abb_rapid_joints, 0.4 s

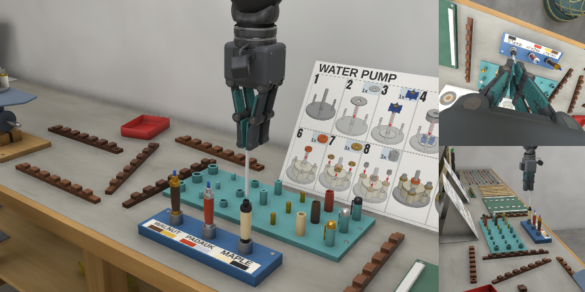R joints 148 15 1 104 -19 -45 -4, 732 -331 232, 0 0 -100, -18 98 0, 4. Torso joints 647. Base. Camera 185 -852 509, 63 69 -37, 74 -67 0
MoveAbsJ [147.7,15.2,0.8,103.7,-19.0,-44.6,-4.0], vmax, fine, tool0;
g_MoveTo 4.3;
Set_torso [647.1];
Set_base [0.0,0.0,0.0];

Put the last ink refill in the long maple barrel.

MoveAbsJ [146.0,15.1,0.6,104.1,-19.2,-42.5,-3.9], vmax, fine, tool0;
g_MoveTo 0.0;
